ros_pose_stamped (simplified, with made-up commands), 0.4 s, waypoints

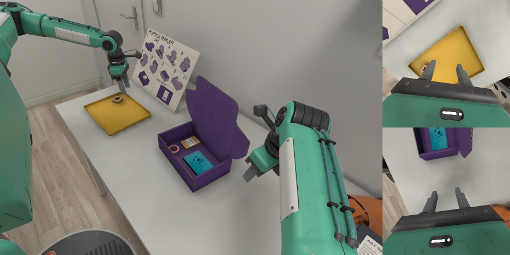R 620 -225 200, -3 27 -96, 99 10 0, 46. L 459 448 126, 8 -5 -100, -50 -86 1, 54. Base. Camera 294 -460 660, 37 66 -65, 88 -47 2
right_pose: {position: {x: 0.6196, y: -0.2248, z: 0.2002}, orientation: {x: -0.663, y: -0.736, z: -0.090, w: 0.102}}
right_gripper: {position: 0.0461}
left_pose: {position: {x: 0.4593, y: 0.4482, z: 0.1261}, orientation: {x: 0.964, y: -0.261, z: 0.044, w: 0.017}}
left_gripper: {position: 0.0536}
base: {forward: 0.0000, left: 0.0000, turn_left: 0.000}

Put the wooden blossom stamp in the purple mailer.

right_pose: {position: {x: 0.6198, y: -0.2254, z: 0.1997}, orientation: {x: -0.663, y: -0.736, z: -0.090, w: 0.102}}
left_pose: {position: {x: 0.4307, y: 0.5430, z: 0.1161}, orientation: {x: 0.913, y: -0.406, z: 0.038, w: 0.019}}
base: {forward: -0.0002, left: 0.0006, turn_left: 0.001}
